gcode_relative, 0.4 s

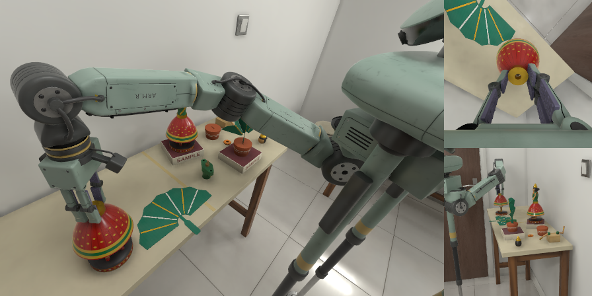R 331 627 990, 0 0 -100, -89 46 0, 36. Base. Camera -19 547 1377, 68 -41 -60, -44 -89 11

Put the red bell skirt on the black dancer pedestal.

G91 G1 X-0.1 Y0.2 Z-6.0 A0.0 B0.0 C0.0 S29.7
